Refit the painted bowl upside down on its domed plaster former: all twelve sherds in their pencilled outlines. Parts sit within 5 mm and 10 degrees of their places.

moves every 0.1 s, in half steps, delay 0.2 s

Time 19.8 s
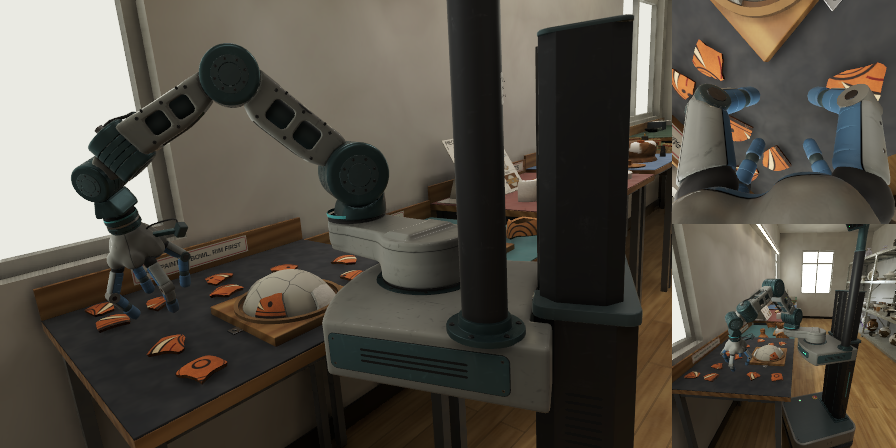C513 R395577466508598520421518442091t500446658i554500658m500555657r446500657e454483452

R400512540474534513500
R426510531481524510500
R451506520487516508500
R477502509
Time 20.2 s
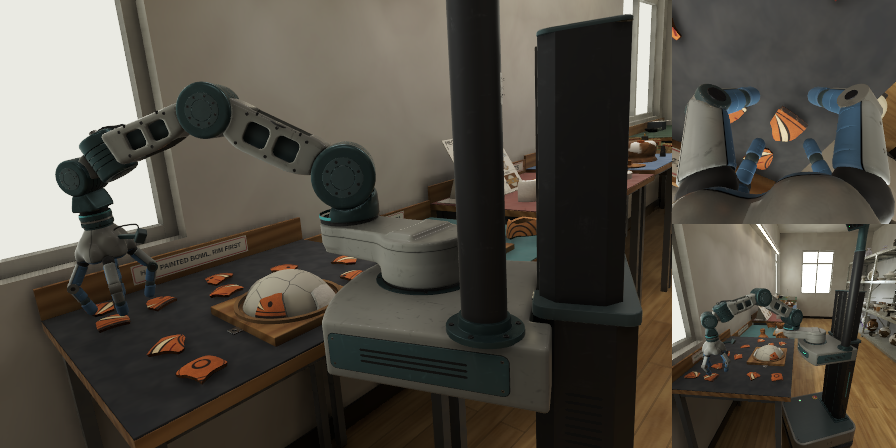C513 R374580474502600501408502461091t500446658i554500658m500555657r446500657e442496462

R492502503
hold
hold
R502512500t500505500i495500500m500495500r505500500
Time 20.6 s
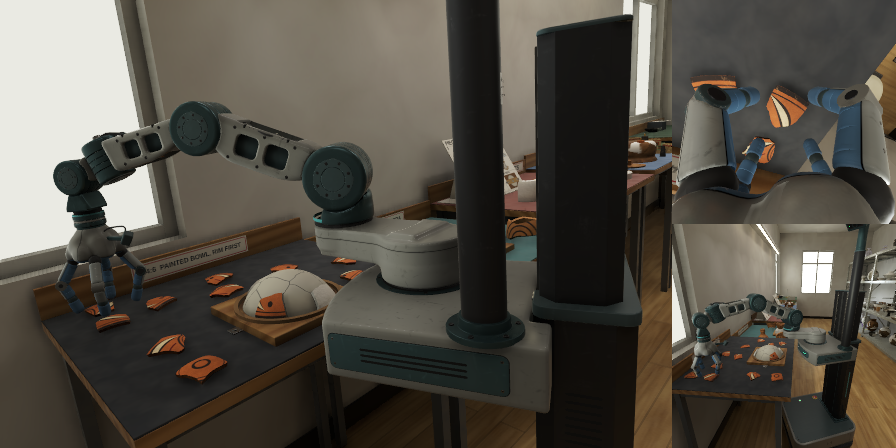C513 R371580475500600499407499464091t500446658i554500658m500555657r446500657e440498464

R502524498
R502534498t500505500i495500500m500495500r505500500
R500534498t500505500i495500500m500495500r505500500
R500526500t500505500i495500500m500495500r505500500
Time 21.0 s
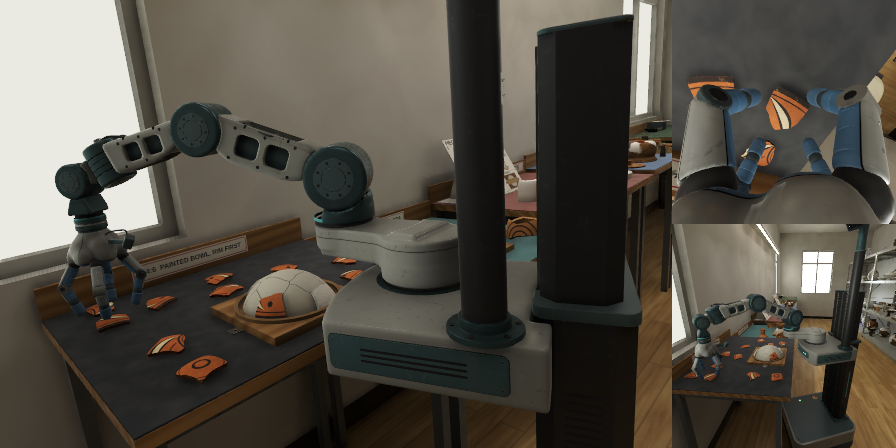C513 R371584475500600498407499464082t500450658i550500658m500551657r450500657e439499464

R500516500500502500500t500505500i495500500m500495500r505500500
Rt500506500i494500500m500495500r505500500
Rt500506500i494500500m500495500r505500500
R500500500t500506500i494500500m500495500r505500500
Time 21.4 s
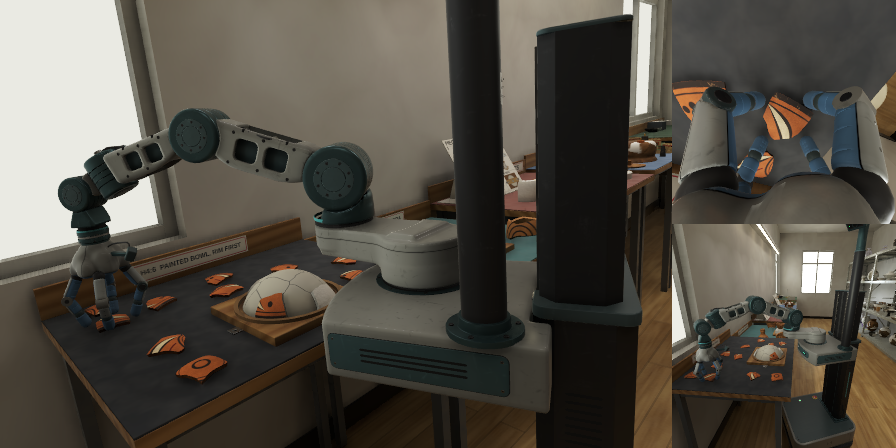C513 R371588475500600498407499464071t500456658i545500658m500546657r455500658e439501464

Rt500506500i494500500m500495500r505500500
Rt500506500i494500500m500496500r505500500
Rt500506500i494500500m500496500r505500500
Rt500500499i500500499m500496500r501500500
